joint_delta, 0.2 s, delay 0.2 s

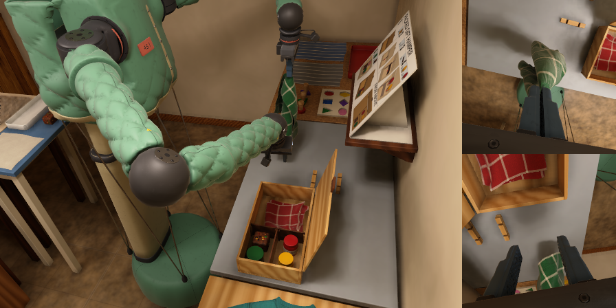R joints 85 47 -114 121 80 -48 -21, 598 -97 241, -3 37 -93, -100 -8 0, 45. L joints 93 50 -97 128 -92 85 -102, 600 158 433, 0 0 -100, 0 -100 0, 2. Torso joints 929. Base. Camera 800 -1072 1129, -27 71 -65, 96 28 -10

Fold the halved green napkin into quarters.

L499500499499499499499499 B500500500
